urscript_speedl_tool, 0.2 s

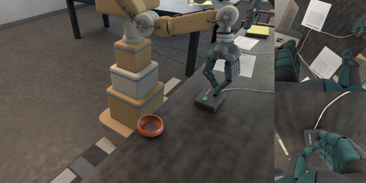R 328 471 682, 3 98 -19, 77 -14 -62, 0, tips 0 -14 179, 43 8 183, 14 8 183, -14 8 183, -43 8 183. L 572 274 885, 17 91 -38, -98 13 -13, 156, tips 0 97 180, 43 -93 183, 14 -93 183, -14 -93 183, -43 -93 183. Camera 557, -2 59 81, 100 4 0

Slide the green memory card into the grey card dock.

speedl(in_tool([0.004, 0.001, 0.015, 0.00, 0.00, 0.00]), a=5) # right
rq_move(255) # right
set_thumb([0.000, 0.000, 0.000]) # right
set_index([0.000, 0.000, 0.000]) # right
set_middle([0.000, 0.000, 0.000]) # right
set_ring([0.000, 0.000, 0.000]) # right
set_little([0.000, 0.000, 0.000]) # right
speedl(in_tool([0.000, 0.000, 0.000, 0.00, 0.00, 0.00]), a=5) # left
rq_move(0) # left
set_thumb([0.000, 0.000, 0.000]) # left
set_index([0.000, 0.000, 0.000]) # left
set_middle([0.000, 0.000, 0.000]) # left
set_ring([0.000, 0.000, 0.000]) # left
set_little([0.000, 0.000, 0.000]) # left
